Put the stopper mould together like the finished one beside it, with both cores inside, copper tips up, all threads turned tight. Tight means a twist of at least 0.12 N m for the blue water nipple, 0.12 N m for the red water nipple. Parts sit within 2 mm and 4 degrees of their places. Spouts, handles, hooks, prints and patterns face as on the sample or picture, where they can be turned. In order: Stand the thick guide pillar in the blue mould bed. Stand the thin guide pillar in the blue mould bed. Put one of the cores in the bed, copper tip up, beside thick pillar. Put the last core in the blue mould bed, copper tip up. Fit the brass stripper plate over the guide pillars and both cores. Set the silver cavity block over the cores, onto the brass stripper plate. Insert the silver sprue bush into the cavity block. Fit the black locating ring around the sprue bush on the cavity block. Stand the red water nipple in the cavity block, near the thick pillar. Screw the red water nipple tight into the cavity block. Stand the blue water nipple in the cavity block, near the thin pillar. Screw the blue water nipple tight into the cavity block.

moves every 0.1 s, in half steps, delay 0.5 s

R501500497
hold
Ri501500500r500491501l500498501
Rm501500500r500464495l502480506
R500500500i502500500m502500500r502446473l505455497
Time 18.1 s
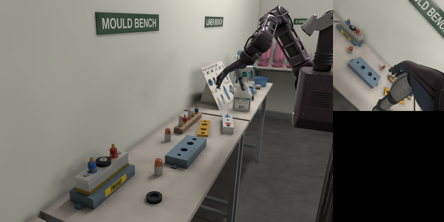C518 R565562519500600500408500539081t513490603i518589604m503590605r489590602l476588586e619497566

Rr502455456l506448474
Rl504465460
hold
Rl500499486
Rr500500498l501500498
R501496497r500501497l500500498
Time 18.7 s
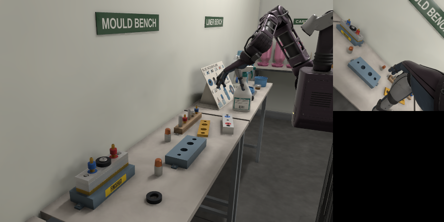C518 R565562519500600500408500539081t513490603i519589604m504590605r489556597l478568591e619497566

R501486497r500501497l501500498e500486500
R499472498e500470500
R499458498l500500499e500458500
R501448497r500500499e503454501
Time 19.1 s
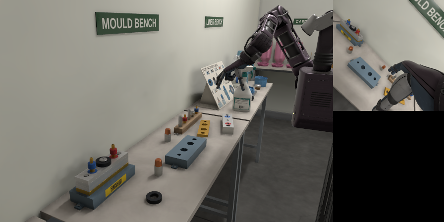C518 R565562519500600500408500539081t513489603i520589604m505590605r491533559l482532552e619497566

R501444497e503454501
R500450500e501456502
R500454500e500456500
R499456498e500456500
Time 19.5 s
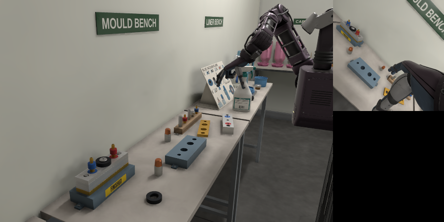C518 R565559519500600500408500539081t513489603i520589604m505590605r491534556l482532551e620494566

R501456497e499456498
R501456497e499454498
R501456497e500454500
R499458498e500456500
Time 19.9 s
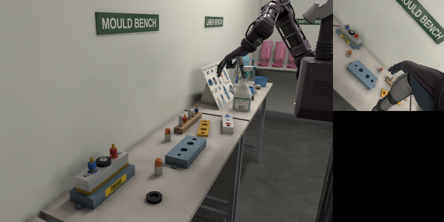C518 R565549519500600500408500539081t513489603i520589604m505590605r491534556l482532550e620485566

R499458498e500456500
R500456500e500456500
R502458499e500456500
R501466497e497458499
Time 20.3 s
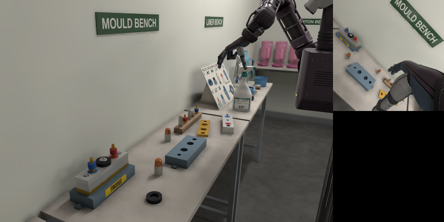C518 R565540519500600500408500539081t513489603i520589604m505590605r491534556l482532550e620476566

R501480497e496470498
hold
hold
hold
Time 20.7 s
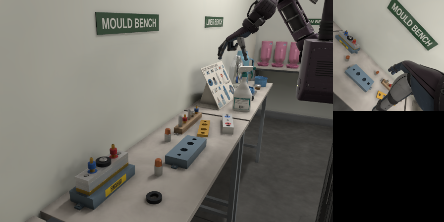C518 R565532519500600500408500539081t513489603i520589604m505590605r491534556l482532550e620467566

hold
hold
B501503501
B503511506
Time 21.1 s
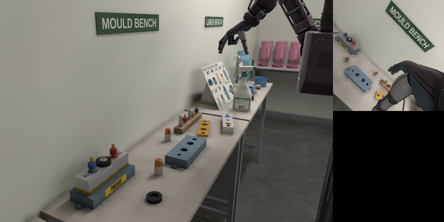C518 R565527519500600500408500539081t513489603i520589604m505590605r491534556l482532550e619461566

B506523513
B510535519
B513546524
B514554529
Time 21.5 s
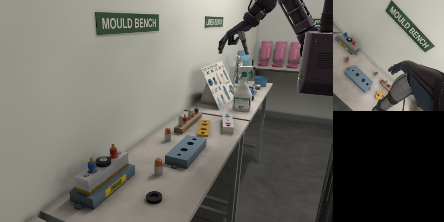C518 R565527519500600500408500539081t513489603i520589604m505590605r491534556l482532550e620461566

B515559532
B516562534
B516563534
B516561533
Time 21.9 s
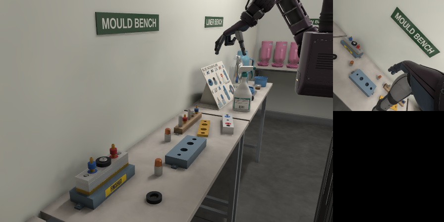C518 R556527503500600500406500534081t513489603i520589604m505590605r491534556l482532550e607461552

B515556530
B513550527
B510541522
B508529516
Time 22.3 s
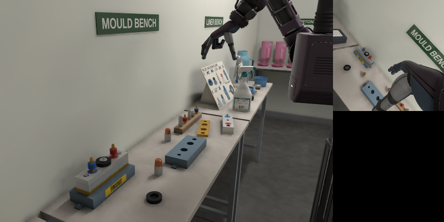C518 R542527475500600500403500526081t513489603i520589604m505590605r491534556l482532550e592461533

B505517510
hold
hold
hold
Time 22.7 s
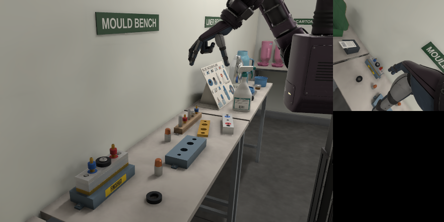C518 R530527445500600500401500517081t513489603i520589604m505590605r491534556l482532550e575461506

hold
hold
hold
hold
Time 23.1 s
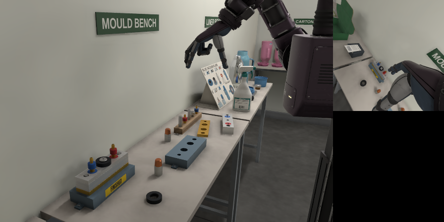C518 R528527437500600500401500515081t513489603i520589604m505590605r491534556l482532550e570461497

hold
R501506513t500502501i500498501m500498500
R499512531500502500500t500512501i500485501m500488500
R497526555500504500500i500486501
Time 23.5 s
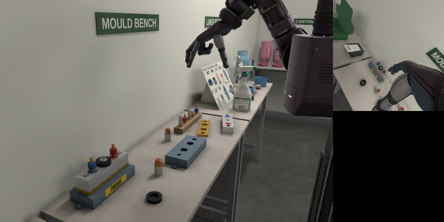C518 R528527438500600500401500515081t513489603i520589604m505590605r491534556l482532550e570461497

R494536575500506500500t500514501i500489500m500488500
R494548591500508500500t500511500i500491499m500488500
R494554600500508500500t500512500i500489500m500488500e505518573
R495558604500508500500t500511500i500489500m500488500e506524575
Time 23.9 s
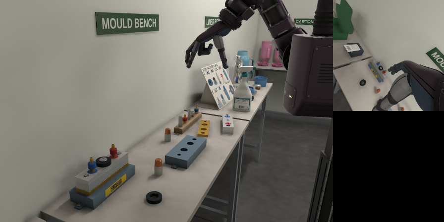C518 R528528439500600500401500515081t513490604i520588605m505589605r491534556l482532550e570461497

R495558604502508499500t500512499i500496500m500496499r500500499l500501499e507530577
R494558602502508499500t500502500i500497500m500496500r500499500l500501500e506538579
R494558602503508501500t500505499i500496499m500496499r500500499e509542580
R494558602501508502500t502519495i499488498m500488497r500500498l501500499e509560589
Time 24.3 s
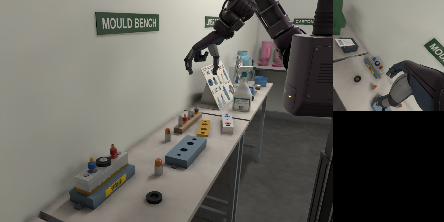C518 R527535455500600500402500519053t513506605i520571605m505573605r491534556l482532550e569464508

R494558602501508502500t500506499i500497499m500498499r500501500l501500500e514574598
R494558602500508500500t500495501i500503501m500502501r500500501e522588600
R494556602502508499500m500506502e533590594
R495558601502508499500e543596588
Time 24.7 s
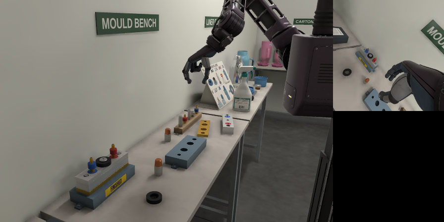C518 R525549478500600500403500525034t513516604i520563605m505564605r491534555l482533550e571472528

R495558601503508501500e554606582
R494558602501508502500e561614571
R494558602501508502500e569610562
R494556602500508500500e569592544
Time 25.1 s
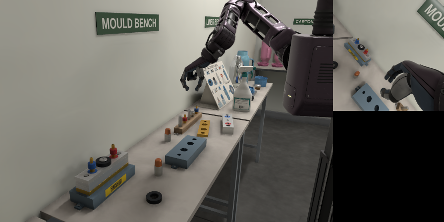C518 R524559496500600499404500529026t513521604i520560605m505561604r492534555l482533550e574483543

R495556601500508500500e565576530
R494556602501508502500e557564520
R494556602503508501500e550548515
R495556604503508501500
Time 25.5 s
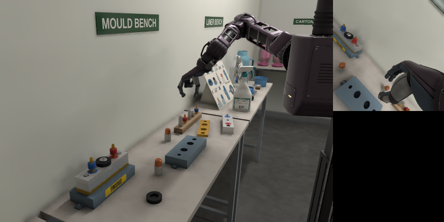C518 R523570517500600500406500534034t513516605i520562606m505563605r492534556l482533550e584504559

R494558602500508500500
R494556602500508500500
R493556601501508502500
R494558602501508502500
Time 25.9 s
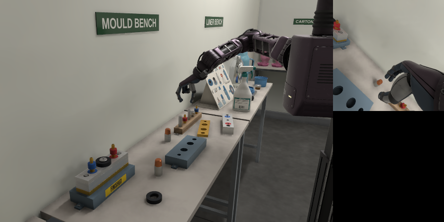C518 R521582538500600499408500539034t513516605i520562606m505563605r492534556l482533550e596520566

R493558598501508502500
R493556589501508502500
R494552575501506502500e474522494
R495542549e476520495
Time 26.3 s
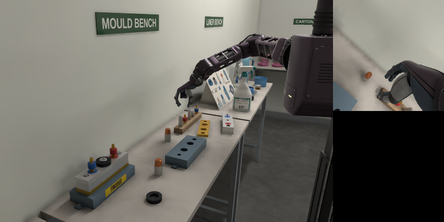C518 R520593559501600500410501544034t513516605i520562606m505563605r492534556l482533550e602525567

R498532529502502499500e484518495
R499516510e489510497
R501506502e493506499
R501498497501502502500
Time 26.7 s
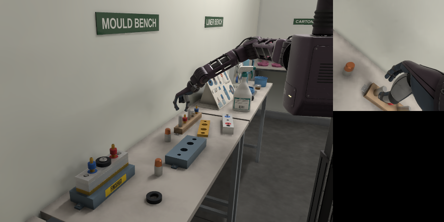C518 R519606580500600499413500549034t513516605i520562606m505563605r492534556l482533550e598529567

R501498497
hold
hold
hold
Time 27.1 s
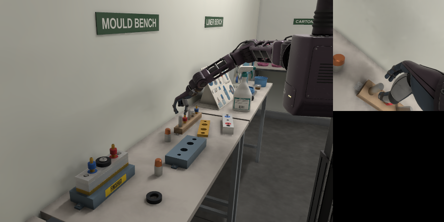C518 R518611584500600500413500549034t513516605i520562606m505563605r492534556l482533550e596531566

hold
R500498496
R501498493
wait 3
R501508497t500501500i500499500m500499500
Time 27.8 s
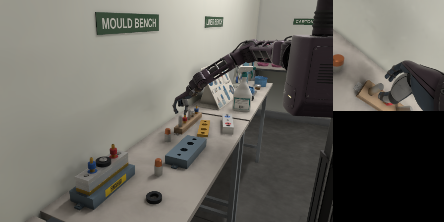C518 R518611584500600500413500550034t513516605i520562606m505563605r492534556l482533550e596531566

R499516494
R498526492500498500500
R499532494
R501530497
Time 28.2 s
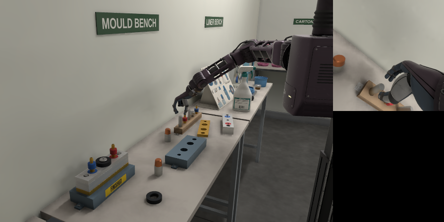C518 R518611583500600500413500550034t513516605i520562606m505563605r492534556l482533550e596531566

R502522496
hold
R502502499
hold
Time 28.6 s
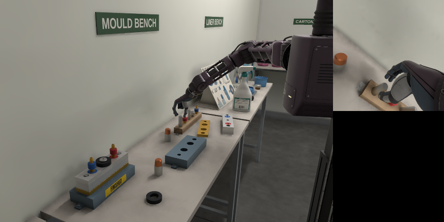C518 R518614582500600500413500549033t513516605i520561606m505562605r492534556l482533550e595532566

R501500497
hold
hold
Rt500505500i500494500m500495500
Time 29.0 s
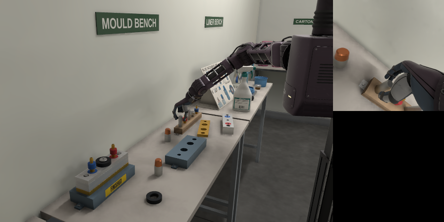C518 R518618582500600500413500549032t513517605i520561606m505562605r492534556l482533550e593534565

hold
Rt500505500i500494500
Rt500505500i500494500m500495500
Rt500505500i500494500m500495500
Ri500494500
Rt499505500i500493500m500495500
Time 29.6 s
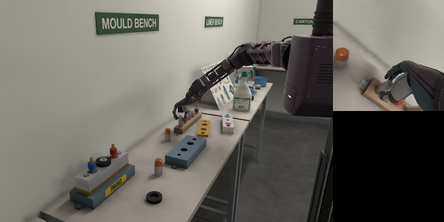C518 R518619582500600500413500549028t513518605i520559606m505560605r492534556l482533550e593535565

Rt500504499i500497499m500499499
Rt501510497i499496498m500496498r500500498l500500499
Rt502517494i499494497m500494497l500500498
R501490497t502517494i498492497m500492497r500500497
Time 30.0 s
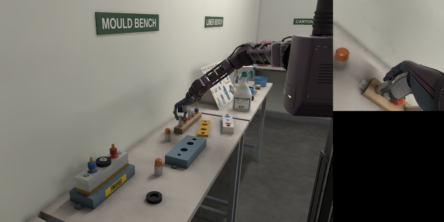C518 R518619582500600500413500549016t513524605i520552606m505554605r492534556l482533550e593535565

R501476497t502517495i498491497m500491497l501500498
R502464495r500500498l501500498
R504458486r500500498
R511462466t502516494m499491496r500500498l500500498
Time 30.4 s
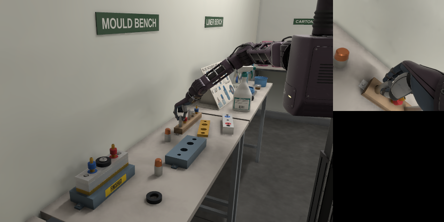C518 R518619582500600500413500549014t513525605i520550606m505553605r492534555l482533549e593535565

R520472438499502498500
R529480413r500500498l500500498
R533482396500502500500
R536484390e518494504
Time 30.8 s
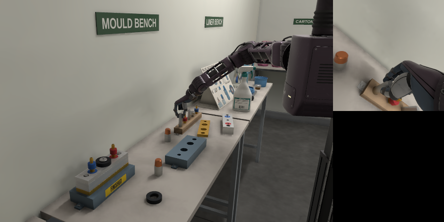C518 R518613582500600500413500549013t513526605i519550606m506553605r492534552l483533547e595532566

R537486387t501516495r500501498l500501498
R536492392
R532498402499502498500
R525504422
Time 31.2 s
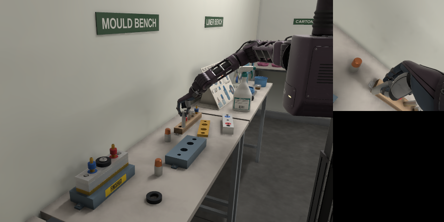C518 R522609569500600500414500550012t514526604i519550606m505553605r492533550l482533545e600531567

R516512447
R510512469i499491497r500501499l500501500
hold
hold
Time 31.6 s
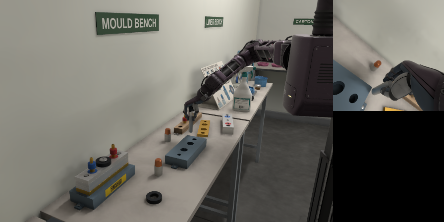C518 R529607548500600500414500551012t514526604i519550606m505553605r492534548l482534543e602531567

hold
hold
hold
hold
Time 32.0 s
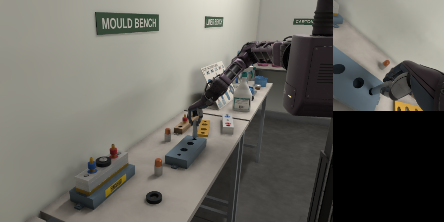C518 R532609539500600500414500551012t514526604i520549606m505553605r492535547l482535543e598533566

R499504494503500501500
R497510490504500502500
R498514492504500502500
R500516496t500516494i499493497r499501500
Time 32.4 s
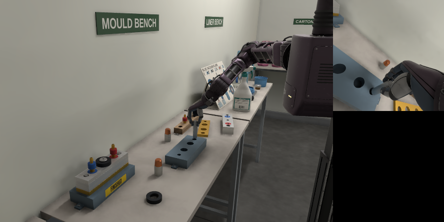C518 R533609539500600500414500551012t514526604i520548605m505553605r492535547l482535543e598533566

R501514497
R502512499
R502510499
hold
hold
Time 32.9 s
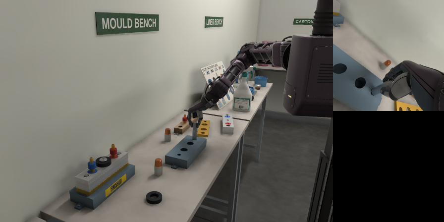C518 R532611538499600502414499551012t514526604i520548605m505553605r492535547l482535543e596534566

hold
R502508499
R502516499
R501522497
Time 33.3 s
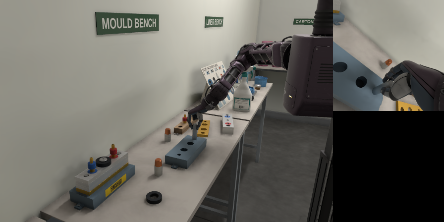C518 R532613538499600502414498551011t513527604i521548605m505553605r491536547l482535543e595535566

R499522498
R499522498
R502518499
R502512499
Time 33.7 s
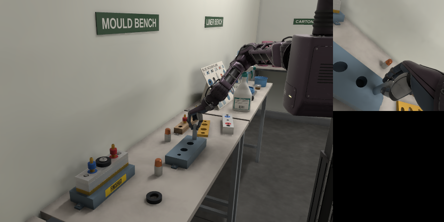C518 R532614538499600502414498551011t513527604i521548605m505553605r491536547l482535543e595535566

R502508499
hold
hold
hold
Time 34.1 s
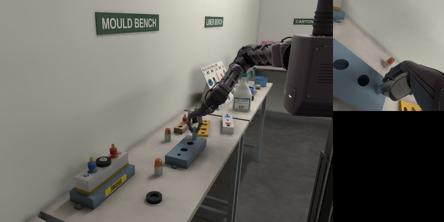C518 R532617538499600502414498551011t513527604i521548605m505553605r491536547l482535543e594537565

R500504500t500508498i499497499m500495498
R500502500t500501500i500501500m500499500
R500498500t500498500i500502500m500502500
R500496500t500496500i500504500m500504500
R502492499t500493500i501511500m500508500r500500501l500500501e497492499
R501488497t499492500i501513500m500506500r500499504l500498504
R500478496t500495500i499509500r500499503l500499503
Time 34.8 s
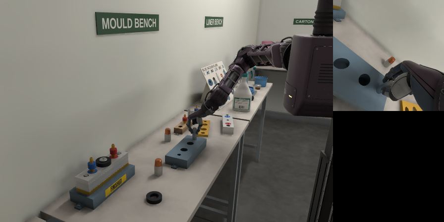C518 R532618538499600502414498551011t513527604i520547605m505553605r491536547l482535543e593538565

R501468502t500498500r500499505l501498505
R499460523r500500503
R499462547500502500500t500501500
R499474576r500500502
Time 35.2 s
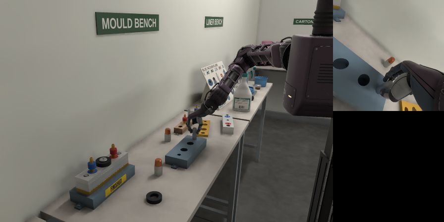C518 R532618538499600502414498551020t513522604i521552605m505557605r491536547l482535543e594537565

R500486597500504500500l500500501
R500492610500504500500
R499494611500504500500r500500501
R499494611500504500500
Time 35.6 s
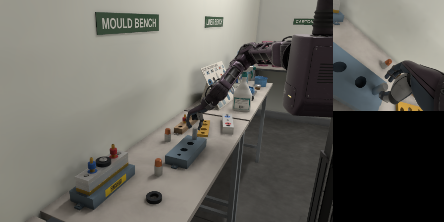C518 R532612539499600502414498551031t513517604i520561605m505561605r491535552l482533548e596534566

R498494609500504500500r500499501
R500494610500504500500
R499494611500504500500
R499494611500504500500
